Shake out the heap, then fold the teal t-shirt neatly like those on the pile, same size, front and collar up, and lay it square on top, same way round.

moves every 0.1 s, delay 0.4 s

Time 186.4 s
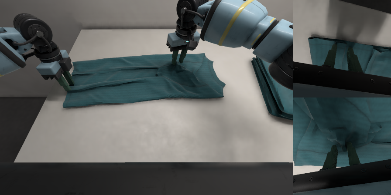C557 R531597358500600500405500470028e580544298 L420602327500599486498514599030e375552271 E500557

R501486500 L499478504506500500500
R501492499 L500487502504500500500
L499496501
R500500500
hold
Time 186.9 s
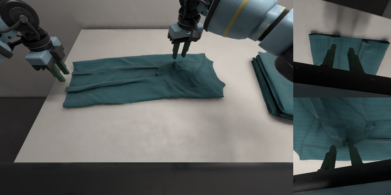C557 R531589357500600500405500470030e580540298 L419591330500600497498503600030e373547269 E500557

R499500500500499500510 L501500499500501500540
R498499500500492500500 L504501498500507500540
R496499500500486500500 L507503496500514500540
R495499500500483500500 L509505495500518500540
R495499500500482500500 L509505495500518500537
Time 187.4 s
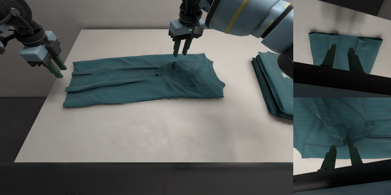C557 R532586357500600500405500470030e581539298 L419588330500600500498500600030e373546269 E500557

R495499500500482500500 L509504495500517500500
R495499500500482500500 L510503495500518500500
R495499501501482500500 L509504495500518500500
R495499501501482500500 L509504495500518500500
R495499500500482500500 L509504495500517500500
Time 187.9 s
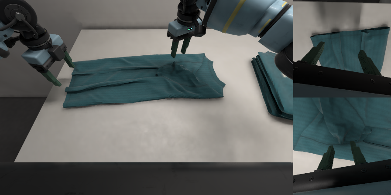C557 R530586357500600500413500450040e579539298 L422589329500600500519500598084e373546269 E500557

R495499500500482500500 L509504495500517500500
R495499500500483500500 L509504495500518500500
R496499500500483500500 L509504495500518500500
R496499500500482500500 L509504495500517500500
R495498500500482500500 L509504495500517500500
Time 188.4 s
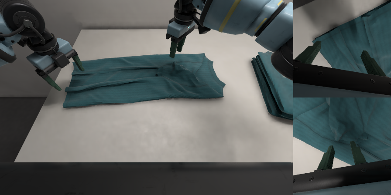C557 R527585357500600500437500422040e577538299 L427591326500600500553500585100e374548270 E500557

R495498500500482500500 L509504495500518500500e502497503
R495499500500482500500e496496501 L509504495500518500500e503499503
R495499500500483500500 L509504495500517500500e503501503
R495498501501483500500 L509504495500517500500
R495499500500482500500 L509504495500518500500
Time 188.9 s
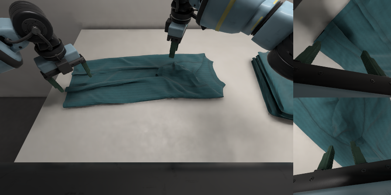C557 R524585357500600500467500406040e575538299 L432593323500600500578500563100e375549271 E500557

R495499500500482500504 L509504496500517500500
R495499500500483500500 L505508497500510500500
R495500500500483500500 L502511499
R495500500500483500500 L500513500
R496500500500483500500 L500513500
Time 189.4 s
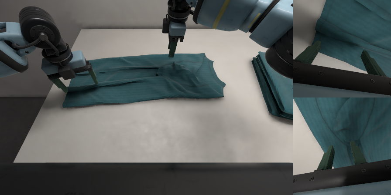C557 R522584357500600500496500400040e572536299 L436595321500600500593500537100e376548272 E500557

R496500500500483500500 L499513500
R496500500500483500500 L499512501
R495500500500483500500 L498507507
R495500500500483500500 L497502513
R495500500500483500500 L497500516
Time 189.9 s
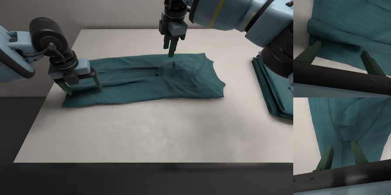C557 R519583357500600500532500405044e570536299 L438601320500600500597500525100e377551272 E500557

R496500500500483500500 L497500515
R496500500500483500500 L496500515
R495500500500483500500 L496500515
R495500500500483500500 L496500515
R495500500500483500500 L496498514500500500490
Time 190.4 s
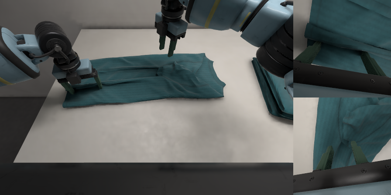C557 R517583357500600500561500420044e568536299 L437604324500600500597500525100e378552274 E500557

R496500500501483500500 L496488509500500500490
R496500500501483500500 L497477502500500500490
R496500500500483500500 L497472498500500500490
R495500500500483500500 L497472498
R495500500500483500500 L497472498
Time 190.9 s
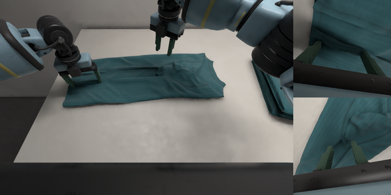C557 R514583357500600500583500444044e565536300 L435604332500600500597500525092e381552276 E500557

R495500500500484500500 L497474498
R497500500500490500500 L498484499
hold
hold
hold
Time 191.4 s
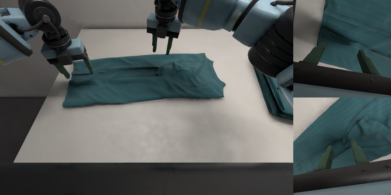C557 R512583357500600500596500473044e563536300 L433590332500600500597500525080e380547276 E500557

hold
B500502500
L500500500 B501508500
B503516500
B505523501
B506528501
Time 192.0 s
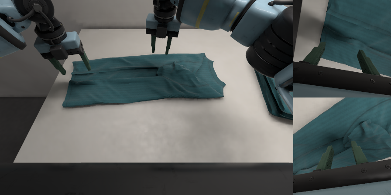C557 R511583357500600500598500482044e563536300 L433586332500600500597500525080e380545276 E500557

B506531500
B505530500
B505527501
B504521501
B503514500
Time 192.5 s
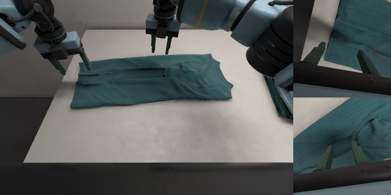C557 R511583357499600500598501482044e563536300 L433586332500600500597500525080e380545276 E500557

hold
hold
B500500500
B500502500
B500504500
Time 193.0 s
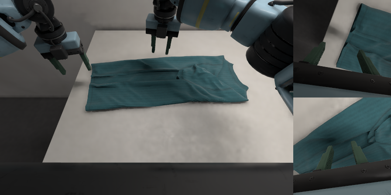C557 R511583357500600500598500482044e563536299 L433586332500600500597500525080e381545276 E500557

B501505500
B501505500
B501506500
B501507500
B502507500
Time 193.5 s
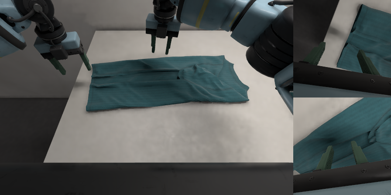C557 R511583357500600500598500482044e563536300 L433586332500600500597500525080e380545276 E500557

B502508501
B502508501
B501509500
B501509500
B502510500
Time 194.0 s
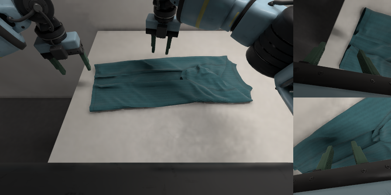C557 R511583357500600500598500482044e563536300 L433586332500600500597500525080e380545276 E500557

B502510500
B502511500
B502511500
B502511500
B502510500
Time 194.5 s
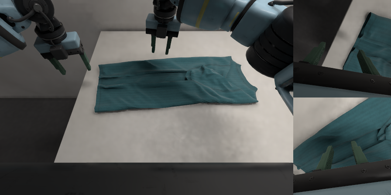C557 R511583357500600500598500482044e562536300 L433586332500600500597500525080e380545277 E500557

B502510500
B502510500
B502510501
B502510501
B502510500
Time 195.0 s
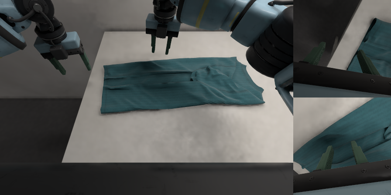C557 R511583357500600500598500482044e563536300 L433586332500600500597500525080e380545276 E500557

B502509500
B502508500
B501507500
B501507500
B501507500
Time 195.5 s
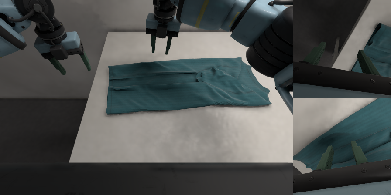C557 R511583357500600500598500482044e563536300 L433586332500600500597500525080e380545276 E500557

B501506500
B501505500
B501504500
hold
B500502500
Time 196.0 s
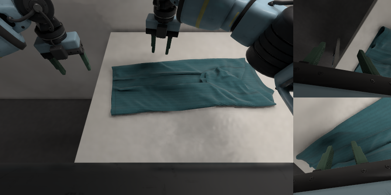C557 R511583357500600500598501482044e563536300 L433586332500600500597500525080e380545276 E500557

hold
hold
hold
hold
hold
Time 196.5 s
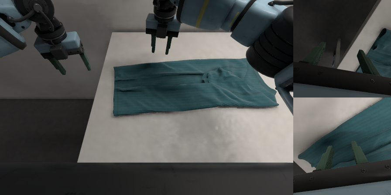C557 R511583357500600500598500482044e563536300 L433586332500600500597500525080e380545276 E500557

hold
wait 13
R496501482500498500500 L505501507500501500466
R492502463500496500500 L510501514500502500500
R491502456500495500500 L513501516500502500500
R491502456499495500500 L513501516500502500500
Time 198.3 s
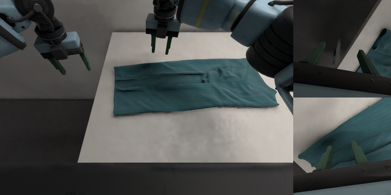C557 R511583357500600500598500482044e563536300 L433586332500600500597500525080e380545276 E500557

R490502455499495500500 L512501517500503500500
R489503455499495500500 L512501517501503500500
R490503457499494500500 L512501516501502500500
R490502459499494500500 L513501515500502500500
R488502462499495500500 L513501514500502500500
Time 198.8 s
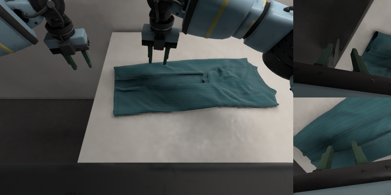C557 R507584340500600501599500489044e573537299 L437586338500600499598500522046e386545281 E500557

R485503466499495500500 L514502513501502500500
R481503473499495500500 L514502510
R479503479500496500500 L515502507
R477503485500496500500 L516502505
R475503489500496500500 L517503503
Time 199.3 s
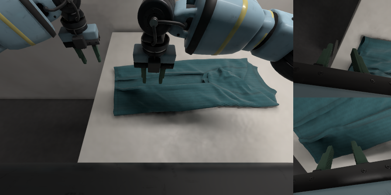C557 R503585320500600501600500498044e577539298 L444587346500600499598500518046e396545288 E500557

R473503492500496500500 L517503502
R473504492500496500500 L517503502
R473504493500496500500 L518502502
R473503493500496500500 L518502502
R473503493500496501500 L517502502
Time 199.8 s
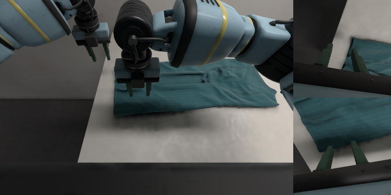C557 R492587308500600500600500506044e567540300 L452588350500600500599500516046e404545291 E500557

R474503493500496501500 L516502502
R484502495 L511501501
hold
hold
hold
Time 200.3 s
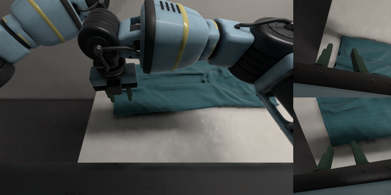C557 R476589303500600500599500514044e553540299 L462589352500600500599500517046e411545294 E500557

hold
hold
R500508500500500500506 L500508500500500500504
R500515500 L500515500
R500518500 L500518500
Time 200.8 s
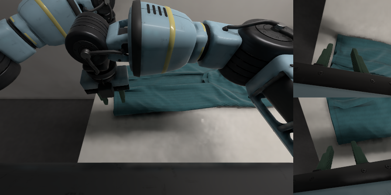C557 R472590301500600500599500516044e549541299 L465590352500600500599500517046e413545295 E500557

R500517500 L500517500500501500500
R500518499 L500518500
R501518499 L500518500
R500517500 L501518500
R500516500 L500517500
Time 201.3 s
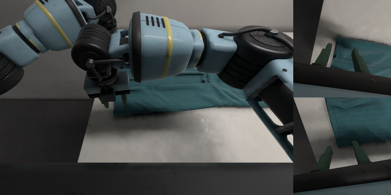C557 R472595301500600500599500516050e549543299 L465595352500600500599500517050e413547294 E500557

R500510500499500499500 L500510500
hold
R500500499500500500500
R500500499
hold
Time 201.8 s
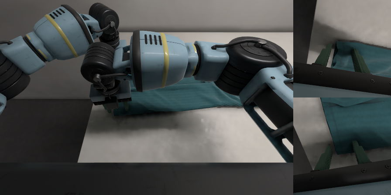C557 R472605301500600500599500516050e549548298 L465605352500600500599500516050e414552294 E500557

hold
R500501500 L500502500
R500502500 L500503500
R500503500 L500504500
R500503500500500500492 L500503500499500500492
R500502500
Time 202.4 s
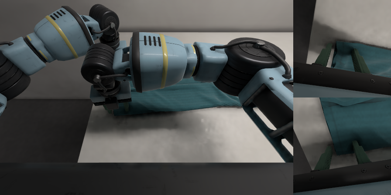C557 R472605301500600500599500516050e549549298 L465605352500600500599500516050e414553294 E500557

hold
R500501500500500500497 L499502500
R500502500 L499503500
hold
R500502500500500500493 L499503500500500501491
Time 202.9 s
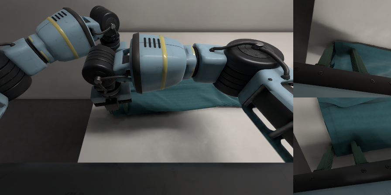C557 R472606301500600500599500516042e549550298 L465606352500600499599500516042e414553294 E500557

R500503500
hold
L499504500
R499503500500500500490 L499504500500500500490
R499503500500500501490 L499503500500500500490
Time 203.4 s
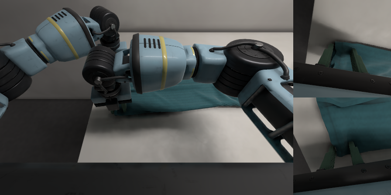C557 R472607301501600500599499516033e549550298 L465606352501600499599500516042e414553294 E500557

L498504500
hold
R500503501499500500493 L498504500500500501492
hold
L498504500
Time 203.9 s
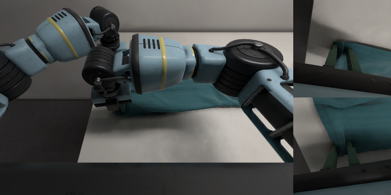C557 R472607301501600500599499516023e549550298 L465606352501600500599499516024e414553294 E500557

hold
R499503500500500500492 L498503500500500501492
hold
R499502500500500500495 L499504500
R500503500500500501495 L499504500
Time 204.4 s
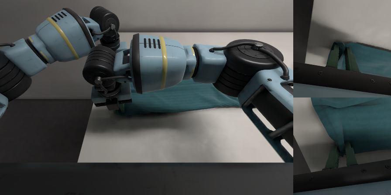C557 R472607301501600500599500516017e549550298 L465606352501600500599499516016e414553294 E500557

hold
hold
hold
hold
hold
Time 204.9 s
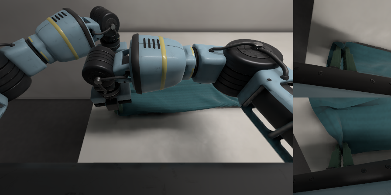C557 R472607301500600500599500516006e549550298 L465606352501600500599499516008e414553294 E500557

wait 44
L499505500
hold
L499504500
hold
hold
R501498500 L499499500
R502493501 L500494501
R502489501 L501490501
R502487500 L502488500500500500495
R502487500 L502488500
R502488501 L501488501
R501493501
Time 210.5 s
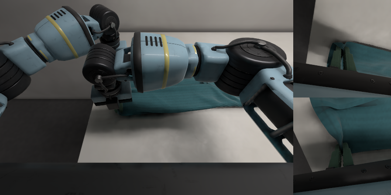C557 R473605301500600500599500516006e550549298 L465605352500600500599500516007e414553294 E500557

L500498500
R500500499
hold
R500500500
hold
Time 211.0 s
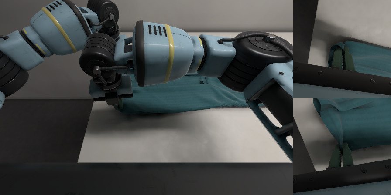C557 R473599302500600500599500516006e551546299 L466599352500600500599500516004e414550294 E500557

hold
L497504500
L494509500
L492511500
L493510500500500500516
L496506500
hold
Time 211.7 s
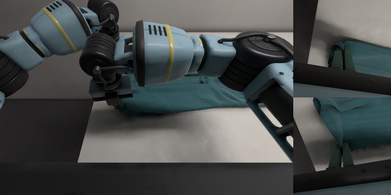C557 R473599302500600500599500516006e551546299 L466600352500600500599500516004e414550294 E500557

hold
hold
hold
hold
hold
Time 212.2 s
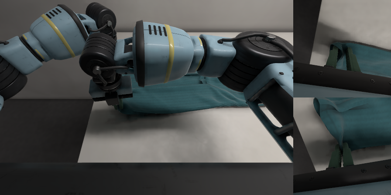C557 R473599302500600500599500516006e551546299 L463604352500600500599500516020e412552294 E500557

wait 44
L500499500500500500532
L499497500500500498500
L498494500501501495500
L498492500501501494500
L498492500501501494500
L499492500501501494500
L499494500501501494500
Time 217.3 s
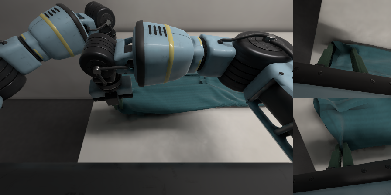C557 R473599301500600500599500516006e551546299 L463603352501600500599499516043e411552293 E500557

L499500500
L500506499
L500508499
L500509500
L500509500
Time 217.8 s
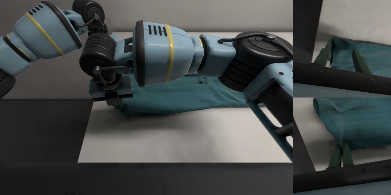C557 R473599302500600500599500516006e551546299 L462599352513599502598487513052e406552291 E500557

L500509499
hold
hold
hold
L500501500
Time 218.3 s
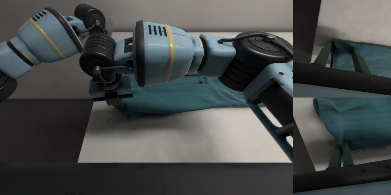C557 R473599302500600500599500516006e551546299 L462603352513599502598486513052e405554291 E500557

L500503500
L501504500
L501504501
L501504500500500500490
L500504500
L500505500
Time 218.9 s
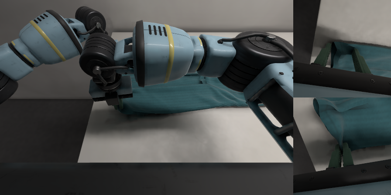C557 R473599302500600500599500516006e551546299 L462605352513599502598487513052e405555291 E500557

hold
L500504500500500500490
L500505500500500500490
hold
hold
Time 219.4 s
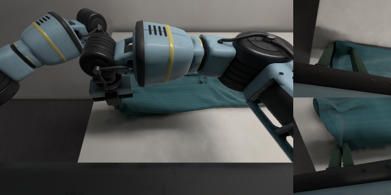C557 R473599302500600500599500516006e551546299 L462606352513599502598486513042e406556291 E500557

L500504500499500500493
hold
hold
L501504500
L501504500500500499490
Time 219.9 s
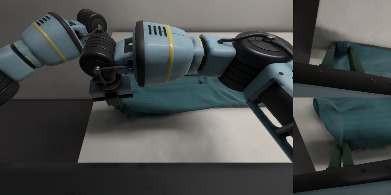C557 R473599302500600500599500516006e551546299 L462607352513599502598487513026e406556291 E500557

L500504499500500499490
L499504499
hold
L499505500499500501493
hold
hold
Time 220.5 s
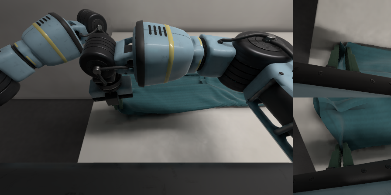C557 R473599302500600500599500516006e551546299 L462607352514599502598486513016e406556291 E500557

hold
L499505499500500501495
L499505499500500501495
hold
hold
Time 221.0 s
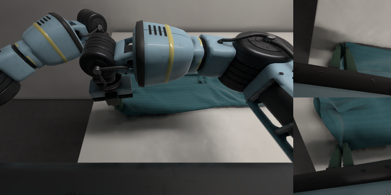C557 R473599302500600500599500516006e551546299 L462607352514599502598486513009e406556291 E500557

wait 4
L499505500
hold
hold
L500500500
L501495500
L502491500500500500500
L503488501
L503487501
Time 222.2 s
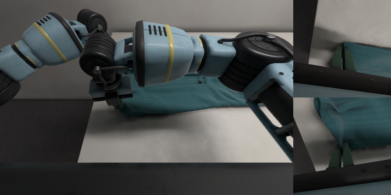C557 R473599302500600500599500516006e551546299 L462607352514599502598486513005e406556291 E500557

L503488500
L501493500
hold
hold
hold
